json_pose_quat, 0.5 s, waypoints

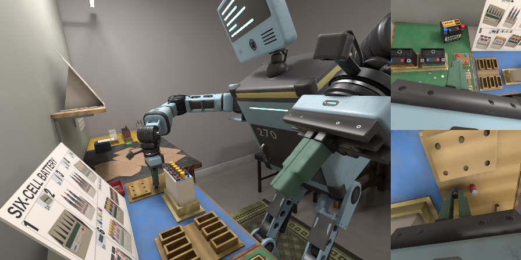R 536 -258 39, 1 0 -100, 0 -100 0, 11. L 496 342 284, 69 -17 -70, -24 -97 0, 0. Base. Camera 675 485 408, -41 -88 -22, -89 44 -10
{"right": {"position": [0.536, -0.258, 0.039], "rotation": [0.000, 1.000, 0.002, 0.003], "gripper": 0.011}, "left": {"position": [0.496, 0.342, 0.284], "rotation": [0.048, 0.916, -0.112, 0.383], "gripper": 0.000}, "base": [0.000, 0.000, 0.000]}

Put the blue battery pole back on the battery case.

{"right": {"position": [0.531, -0.245, 0.146], "rotation": [-0.002, 1.000, 0.002, 0.001], "gripper": 0.000}}
